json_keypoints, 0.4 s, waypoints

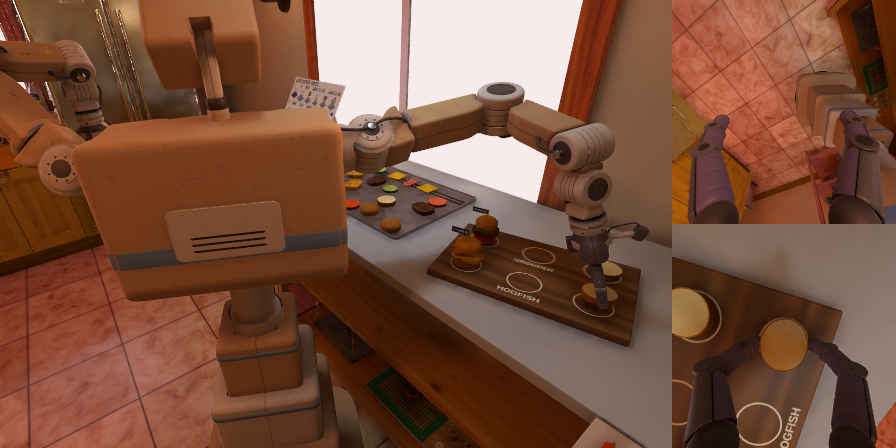R -184 -706 55, -17 -29 -94, -86 51 0, 51, tips 0 -34 146, 0 33 147. L 330 369 210, 0 0 -100, 0 -100 0, 126, tips 0 75 146, 0 -74 147. Base. Camera -713 -129 572, 87 -9 -49, -13 -99 -5
{"right": {"points": [-163.2, -670.3, 167.7, -153.7, -723.6, 54.9, -214.6, -687.4, 54.9], "thumb": [0.0, -34.0, 145.8], "index": [0.0, 33.5, 146.7]}, "left": {"points": [330.1, 368.9, 329.8, 329.9, 295.9, 209.8, 329.9, 442.0, 209.8], "thumb": [0.0, 74.5, 146.0], "index": [0.0, -74.1, 146.5]}, "base": [0.0, 0.0, 0.000]}

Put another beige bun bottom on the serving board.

{"right": {"points": [-162.7, -668.9, 161.9, -159.6, -718.4, 49.1, -207.7, -689.8, 49.2], "thumb": [0.0, -30.9, 145.3], "index": [0.0, 29.0, 146.2]}, "left": {"points": [330.0, 369.1, 329.7, 329.9, 295.9, 209.8, 329.9, 442.0, 209.7]}, "base": [0.1, 0.0, 0.001]}
